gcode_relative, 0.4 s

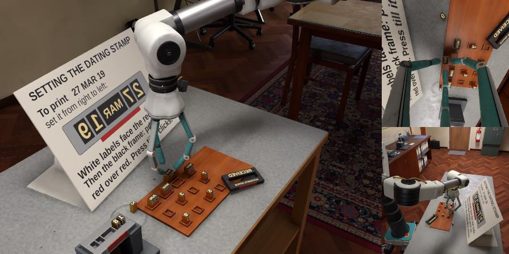R 574 -70 58, 0 0 -100, -86 52 0, 29, tips 0 -21 199, 18 11 200, -18 10 199. Base. Camera 190 571 650, 37 -75 -55, -89 -45 0

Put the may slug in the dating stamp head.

G91 G1 X0.0 Y1.8 Z-14.8 A0.0 B0.0 C0.0 S28.6
M100 (thumb) 0.0 1.0 0.0
M100 (index) -1.1 -1.0 0.0
